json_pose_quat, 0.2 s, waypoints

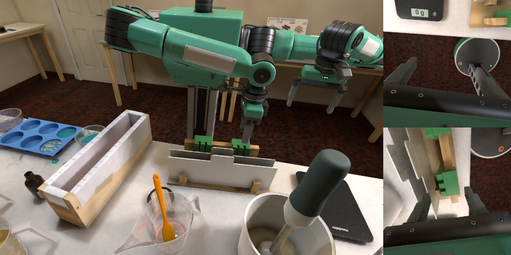R 448 226 181, 0 -1 -100, -100 -9 0, 64. L 347 418 252, 0 0 -100, -10 -99 0, 110. Base. Camera 971 159 582, -77 -16 -61, -22 98 2
{"right": {"position": [0.448, 0.226, 0.181], "rotation": [0.002, 0.739, -0.673, 0.003], "gripper": 0.064}, "left": {"position": [0.347, 0.418, 0.252], "rotation": [0.002, 0.999, -0.052, 0.000], "gripper": 0.110}, "base": [0.000, 0.000, 0.000]}

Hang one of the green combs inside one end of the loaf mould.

{"right": {"position": [0.444, 0.224, 0.148], "rotation": [0.001, 0.743, -0.670, 0.001]}, "left": {"position": [0.348, 0.418, 0.252]}}
